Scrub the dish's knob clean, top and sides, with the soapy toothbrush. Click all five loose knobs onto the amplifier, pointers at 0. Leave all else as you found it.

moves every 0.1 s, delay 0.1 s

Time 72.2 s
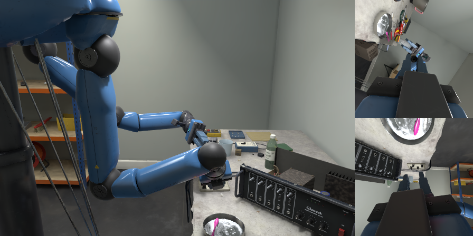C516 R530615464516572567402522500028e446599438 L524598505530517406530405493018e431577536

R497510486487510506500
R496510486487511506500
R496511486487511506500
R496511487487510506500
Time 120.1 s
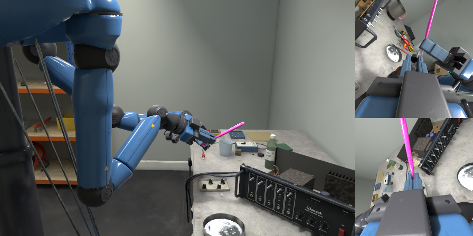C516 R531590499586547520497545411006e440598428 L524598505530517406434433467018e431577536

R511492502499499505500 L499498499513508455500
R505498501499500505500 L499499499513509455500
R493510500499500505500 L499500499513509456500
R500504501498499505500 L500499500513509456500
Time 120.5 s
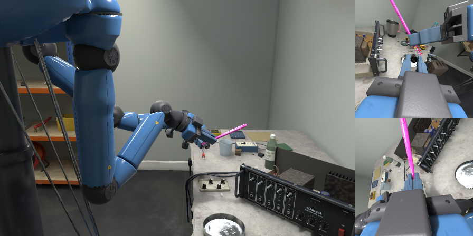C516 R532590499582554521495542410006e442599432 L524598506531518406406489467018e431577536

R512493502498499505500 L500497499513509455500
R505499500499500504500 L499499499513509455500
R492509499499500504500 L499500500513509455500
R499504500498499505500 L500499500513508455500
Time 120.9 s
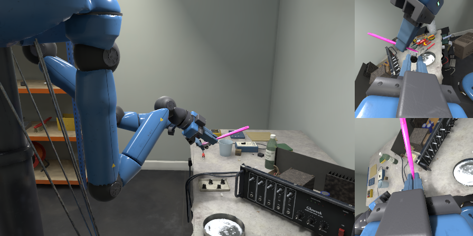C516 R532591499577561520493539408006e445599436 L524598505530518406424564488018e431577536

R512493502498499505500 L500497499512508458500
R513488502 L499499499507505475500
R506489500 L499500500502502492500
R501493499
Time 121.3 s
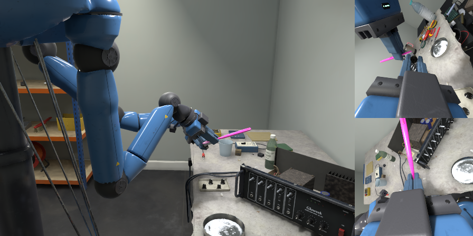C516 R534590500572566519491537407006e449599441 L524597505530517406469595508018e431577536

hold
hold
L500500500
R500501500
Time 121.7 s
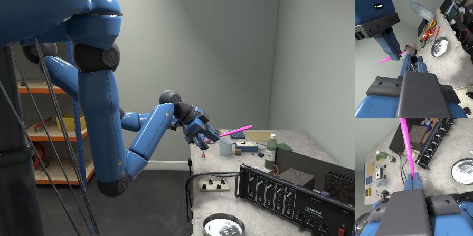C516 R534588500573566519491537407006e450599441 L524597505530517406470595508018e431577536

R496506500
R491511499500500499500 L500500500499499503500
R489510498501500497500 L500500500495496519500
R491506498502501496500 L499500499490493536500
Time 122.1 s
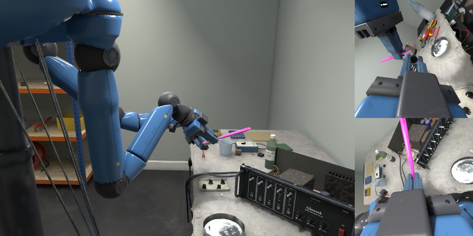C516 R533590500573566519491536407006e447599439 L524598506530517406469595508018e431577536

R502497500502501495500 L499499499487492543500
R511491502501501495500 L500500500486492544500
R501498500501501495500 L500500501486492544500
R488508498501501495500 L500500501486492545500
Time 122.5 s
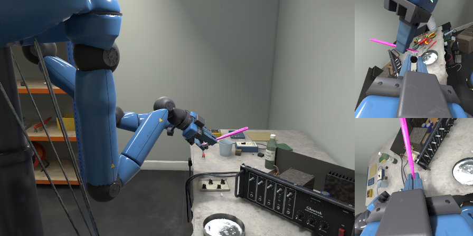C516 R533590499578560520493539408006e445599436 L524598505530518406421559486018e431577536

R496500499502501494500 L499499499487492544500
R508489500502501494500 L499498499487492544500
R501497499501501495500 L499499499486492545500
R490509499501501495500 L500500500486492545500
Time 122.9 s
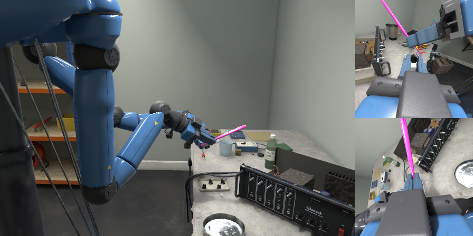C516 R532590499583553520495542410006e442599432 L524597505530518406405492468018e431577536

R497502500502501495500 L500500500486492544500
R508490500502501495500 L499499499486492544500
R501498500501501495500 L499499500487492545500
R489510499501501495500 L499500500487492544500
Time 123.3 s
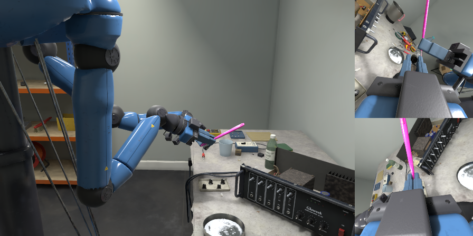C516 R531590499586547520496545411006e440598429 L524598505530517406432435466018e431577536

R496502499502501494500 L500499500486492544500
R507489499502501494500 L499499499486492544500
R501497500501501495500 L500499499486492544500
R491510500501501495500 L500500500486492545500
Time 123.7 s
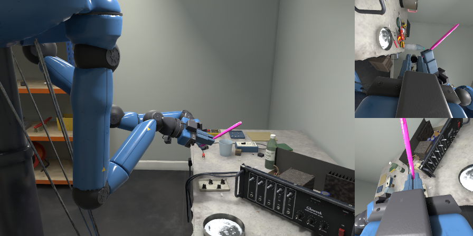C516 R530590498590539519499547412006e438598425 L524598506530517406493402480018e431577536

R497503499502500495500 L500499500486492545500
R507489499502500495500 L499498500486492544500
R501497500501501495500 L499499499486492544500
R491510500501502494500 L499500500486492545500
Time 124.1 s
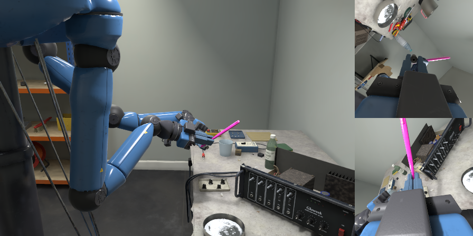C516 R530589498593531520502549413006e437597422 L524597505531517406564424507018e431577536

R496502500502501494500 L500499500486492545500
R506489499502501495500 L500499500486492544500
R501498499501501495500 L500500499487492544500
R492511500501501495500 L499501500487492545500
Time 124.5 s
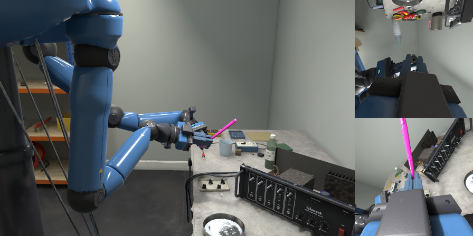C516 R529589498595523519504551414006e436597419 L524597506531517406595484528018e431577536

R497502500502501495500 L499499500486492545500
R505488499502501495500 L499499500486492545500
R501497500501501494500 L499500499486492544500
R493512500501501494500 L499500499486492544500
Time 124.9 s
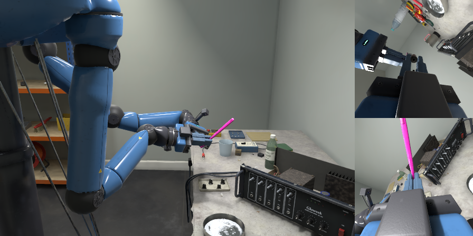C516 R529589498597516518507553416006e436596417 L524597506531518406577553535018e431577536

R497505500502501495500 L499499499486493545500
R504488499502501495500 L499500499487493542500
L499500499492496526500
R502498500 L499500500
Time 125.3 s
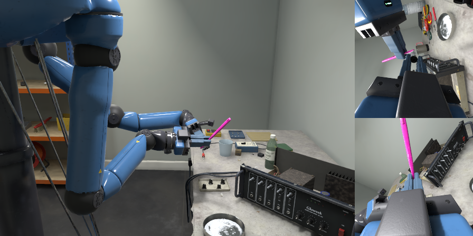C516 R528589497598508517510554417006e436596416 L524597506531518406523594525018e431577536

hold
R501501500
hold
hold
R498503500
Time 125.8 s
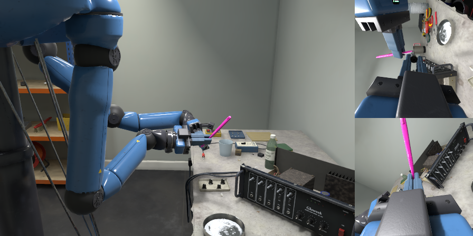C516 R528588498598507517511555417006e436596416 L524598506530518406515596523018e431577536

R496506499 L499499499501501496500
R497508500499500502500 L499499500506504481500
R498508501498500504500 L500500500511507464500
R504496501498499505500 L500499500513508456500
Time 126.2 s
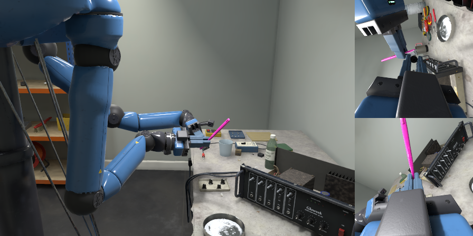C516 R527590497598508517510554417006e436596415 L524598505530518406528592526018e431577536

R509486500499499505500 L500500500513508456500
R503498500499499505500 L499500500513508456500
R495512501498499505500 L499500499513508455500
R500503501498499505500 L499500499514508455500
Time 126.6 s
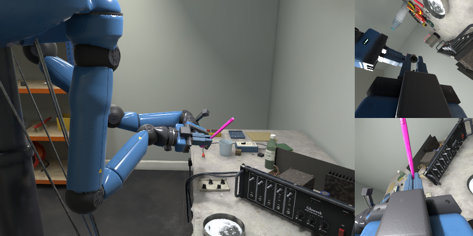C516 R528590498597517518507552415006e436596417 L524598506530517406585540535018e431577536

R509488500499499505500 L499499500514508456500
R503497500499499505500 L499499500513509456500
R495511501498500505500 L499500500513509456500
R501503501498500505500 L500500500514509455500
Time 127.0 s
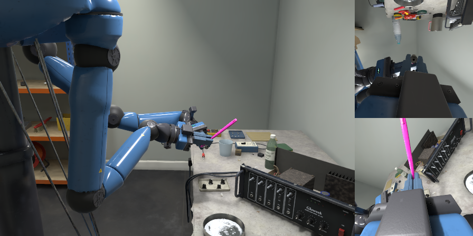C516 R529589498595524519504551414006e436596419 L524597505530517406594479527018e431577536

R510489501499499505500 L500500500514509455500
R504497500499499505500 L499500499513509455500
R494511500498499505500 L499500500513508455500
R500503501498499505500 L499499500513508456500
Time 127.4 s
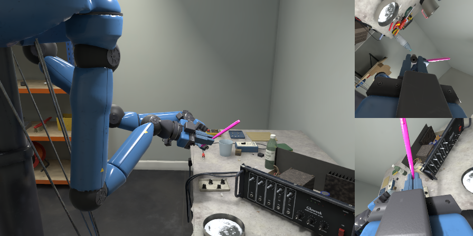C516 R529591498592533519501549413006e437597422 L524598505530517406553415501018e431577536

R510489501499499505500 L499499500513508456500
R504497500499499505500 L499500499514509455500
R494511500498500505500 L500500500514509455500
R500503501498500504500 L501499500513508455500
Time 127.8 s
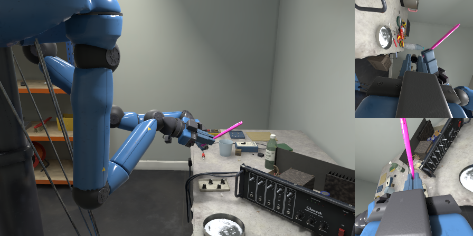C516 R530590499590540520499547412006e438598425 L524598505530517406496402481018e431577536

R511490501499499505500 L500499499513508456500
R504498501499499505500 L499500499513509456500
R492510500499499505500 L499500500513509456500
R500503500498499505500 L500499500513508455500
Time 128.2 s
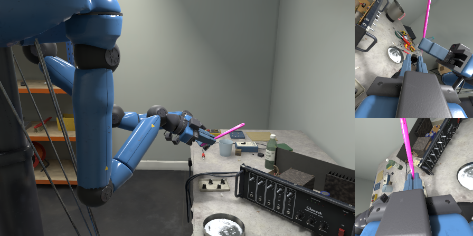C516 R530591499586548520496544410006e440598428 L524598506529517406428440466018e431577536

R512492502498499505500 L499498499513508455500
R504499501499499505500 L499499499514509455500
R493509499499500504500 L499500500514509456500
R500503500498500504500 L500499500513508456500
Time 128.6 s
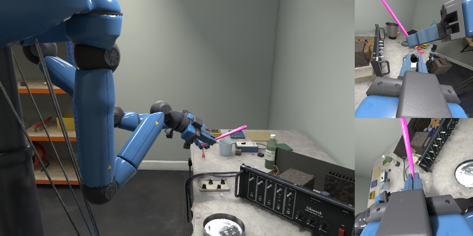C516 R532591499581554520495542409006e442599432 L524598505530518406405498469018e431577536

R512493502498499505500 L500498499513508455500
R505499501499499505500 L499499499513509455500
R492509499499500505500 L499500500513509456500
R498504500498499505500 L500499500513509456500
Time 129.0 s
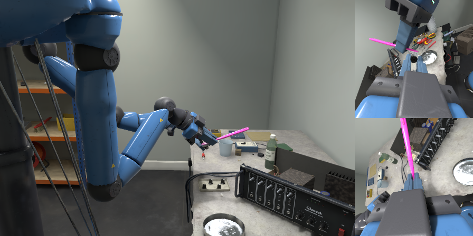C516 R532591499577561520493539408006e445599436 L524598505530518406424564488018e431577536

R512493502498499504500 L499498499512508458500
R513488502 L499499499507505474500
R506489500500500501500
R501493499 L500500500500500499500
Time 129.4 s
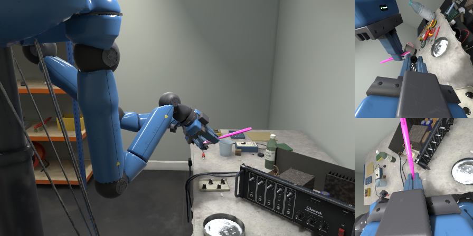C516 R534590500573566519491537407006e449599440 L524597505530518406470595508018e431577536

hold
L499500500
hold
R499500500
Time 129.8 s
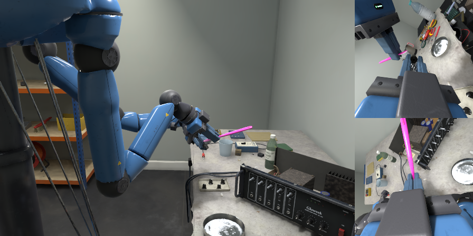C516 R534588500573566519491537407006e450599441 L524597505530517406470595508018e431577536

R496506500500501499500
R491511499500501497500 L500500500499500503500
R489511499500501496500 L500500500495497519500
R491506498501501495500 L500499499490493536500
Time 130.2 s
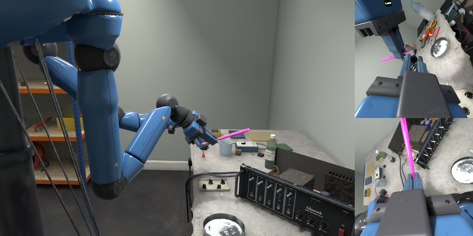C516 R533591500574565519491537407006e447599438 L524598506530517406468595507018e431577536

R503496500502501495500 L499499499487492543500
R512490502502500495500 L499500500486492544500
R501499501502501495500 L500500501486492545500
R488508498501501495500 L500500500487492545500
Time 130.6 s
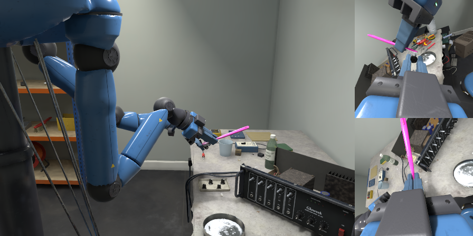C516 R533590500579558519493540409006e445599436 L524598506530517406416552483018e431577536

R495500498501501495500 L500498499487492544500
R508489500502501494500 L499499499487492544500
R501498500502501495500 L499500500486492544500
R489509499501501495500 L500500501486491545500
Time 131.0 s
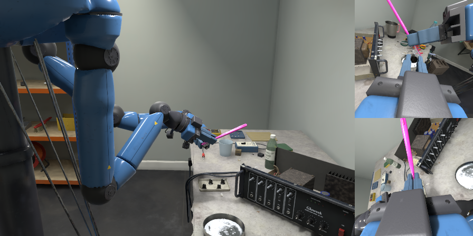C516 R532590499584551519495543410006e442599432 L524598505530518406407483468018e431576536

R496502499501501495500 L500499500486492545500
R508490500502501495500 L499499499487492544500
R501497499502501495500 L499499499487492544500
R490509499501501494500 L500500500486492545500
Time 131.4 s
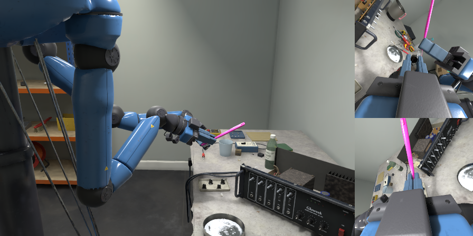C516 R531590499587545519496545411006e440598428 L524597506530518406438429467018e431577536

R496502499501501494500 L500499500486492545500
R507489500502501495500 L499499499486492544500
R501498500502501495500 L499499499486492544500
R491511500501501495500 L500500500486492544500
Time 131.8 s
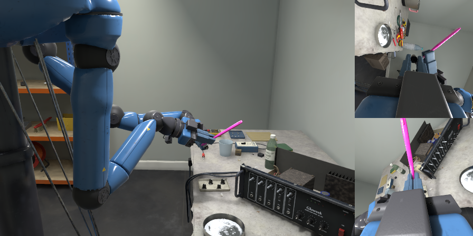C516 R531589498591536519499548412006e438598425 L524598505530517406510402485018e431577536

R497502499501501495500 L500499500486492544500
R506488499502501495500 L499499499487492545500
R500497500502501495500 L499499500487492545500
R491511500501501495500 L500500500486492544500
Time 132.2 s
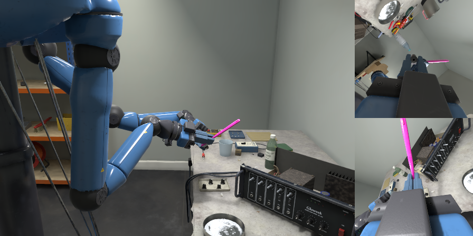C516 R530589498594529518501550413006e437597422 L524597505530518406570430510018e431577536

R497502499501501494500 L500499500486492544500
R506488499501501494500 L500499500486492545500
R501497499502501495500 L499500500487492545500
R492512500502501495500 L499500500487492544500
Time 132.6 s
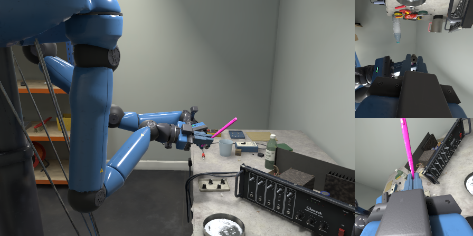C516 R529589498596522517504551414006e437597420 L524597505530517406595484528018e431577536

R497503500501501495500 L500499499486492544500
R505488499501501495500 L500499499486492544500
R500497499502501495500 L499500500486492545500
R493512500502501494500 L499500500486492545500
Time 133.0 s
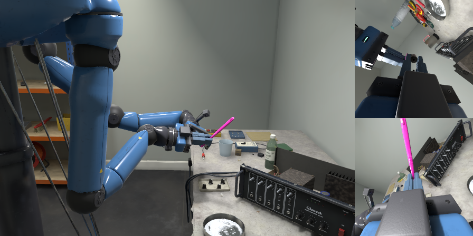C516 R529588498598513516507553416006e437596418 L524597506531517406572560535018e431577536

R497503500501501494500 L499499500486492544500
R504487499501500496500 L499499499488494538500
R502496500501500499500 L499500499498500507500
R497513501499500503500 L499500500509505473500
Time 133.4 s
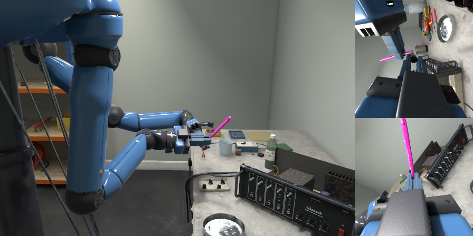C516 R528588497599507516510554417006e436596416 L524597505530517406525594525018e431577536

R501504501498499505500 L499499500513508458500
R508488500498499505500 L499499500513509456500
R503497500499499505500 L499500499513509455500
R496512501499500505500 L499500499513509455500
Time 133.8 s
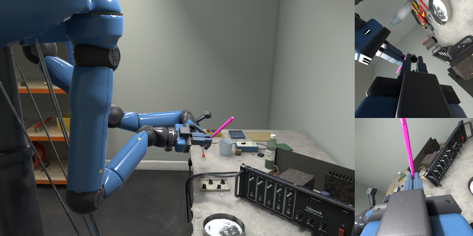C516 R529588498598514517507553415006e436596417 L524597506531518406575556535018e431577536

R501503501498499505500 L499500500513509455500
R509489501498499505500 L499499500513508455500
R503497500499499505500 L499499500514508456500
R495511500499499505500 L499500499514509456500
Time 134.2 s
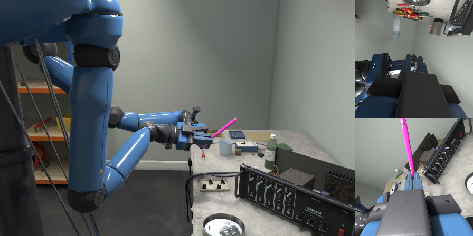C516 R529589498596522518504551414006e437596419 L524597506531517406595487529018e431577536

R501503501498499504500 L499500499513509455500
R510489501498499505500 L499499499513509455500
R504497501499500505500 L499500500514509456500
R494511500499500505500 L499500500513508456500
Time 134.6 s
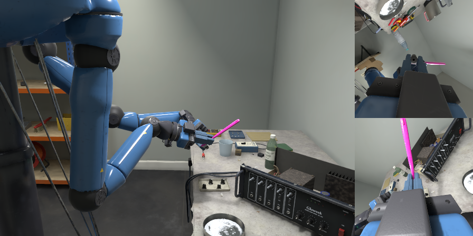C516 R530589498594529519502549413006e437597421 L524597505530517406572432511018e431577536

R500503501498499505500 L500499500513508455500
R510490501498499505500 L500499500514509455500
R504497500499499505500 L499500500514509455500
R494510500499499505500 L499500500513509456500
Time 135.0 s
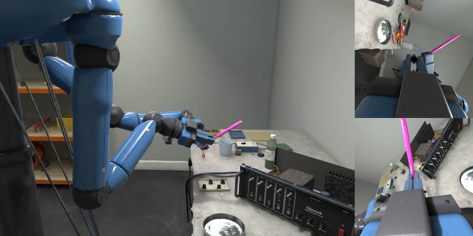C516 R531589499591537519499547412006e438598424 L524597505530517406504402483018e431577536

R500503501498499504500 L500500500513508456500
R511491501498499505500 L500499499513508455500
R504498501499500505500 L499499499513509455500
R493509500499500504500 L499500500513509456500
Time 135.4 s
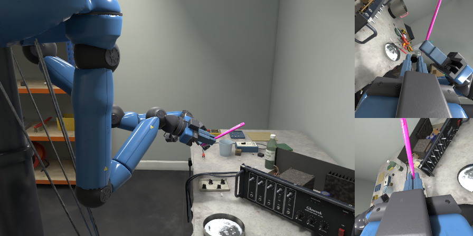C516 R532590499587545519497545411006e439598427 L524598505530517406440427467018e431577536

R500503501498499505500 L500499500513508456500
R512492502498499505500 L500498499513508455500
R505498501499499505500 L499499499513509455500
R493509499499499505500 L499500500514509456500
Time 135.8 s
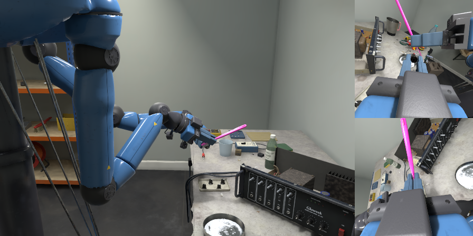C516 R532590499583552519495542409006e442599431 L524598506530517406406489468018e431577536

R500503500498499505500 L500499500513508456500
R512493502498499505500 L499498499513508455500
R505498501499500504500 L499499499513509455500
R492508500499500504500 L499500500513509455500
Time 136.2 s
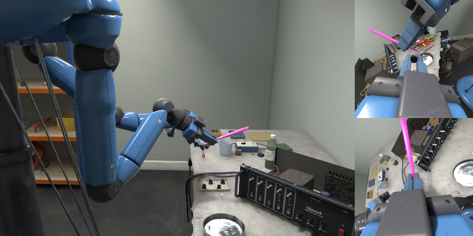C516 R532591499579558519493539408006e444599435 L524597506531518407415549481018e431577536

R498504501498499505500 L500499500513508455500
R512493502499499505500 L500498499512508459500
R513488501 L499499499508505475500
R506489500 L500501500503502491500
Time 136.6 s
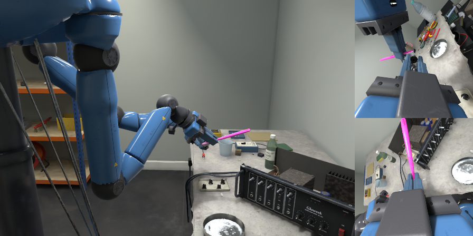C516 R533591500575564519491537408006e447599438 L524597506530518406463593505018e431577536

R501493499499500500500
hold
hold
R500499500
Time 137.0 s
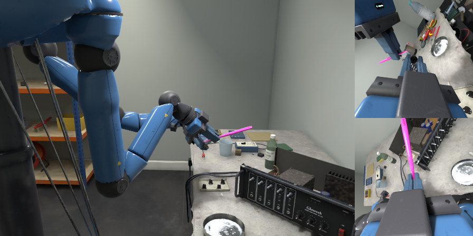C516 R534589500574565518491536407006e449599441 L524598506530518406470595509018e431577536

hold
hold
R495503499504498500500 L500500500496497514500
R491506497508496500500 L499499500491495528500
R494506496512494500500 L499499499490494532500
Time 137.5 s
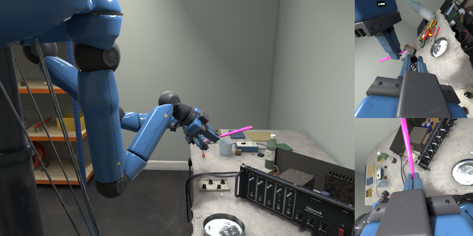C516 R534589500574564520492538408006e448599439 L524598506530518406462592505018e431577536

R499503496515492501500 L500499499491494531500
R501502497516491502500 L500500499491494532500
R501502498516491502500 L500500500490494532500
R502502499515492502500 L500500501490494532500
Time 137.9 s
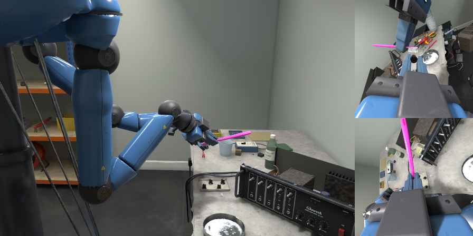C516 R532591498569559542501557418006e439598432 L524598505530518406424563488018e431577536

R502502499515492503500 L499500501490494532500
R501503499516492503500 L499500500490494532500
R501503499516492502500 L500500499490494532500
R502503499516492502500 L500499499491495532500
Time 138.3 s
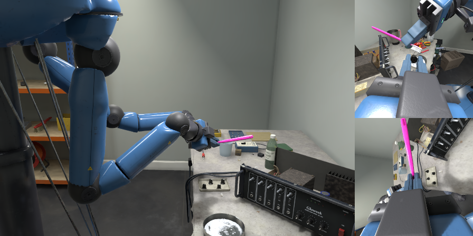C516 R533592497560550563507575434006e432598431 L524598506530517406405517473018e431577536

R502503500516491503500 L500499500491495532500
R502503501516491503500 L500500500490494532500
R502503502515492502500 L500500500490494532500
R501504502515492502500 L499500500490494532500
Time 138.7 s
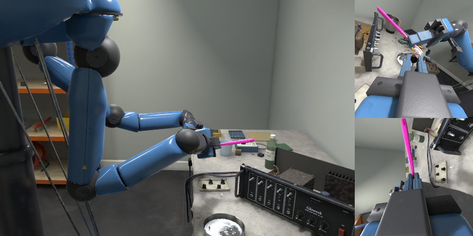C516 R534594497549535580511589455006e431598435 L524598505530517406412466466018e431577536

R501504502516492503500 L499499500490494532500
R501503502516492503500 L500499500490494532500
R501503503516492503500 L500500500491494532500
R501503504516492503500 L500500500491494532500
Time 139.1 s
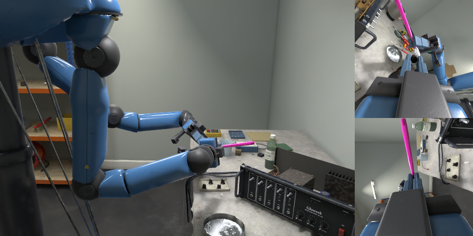C516 R535596498537516591511597479006e434598437 L524597505530517406443424468018e431577536

R501503504515492503500 L500500500490494532500
R501503504515492503500 L500499500490494532500
R501503504515492503500 L500499500490494532500
R501502504513493502500 L500500500490494532500
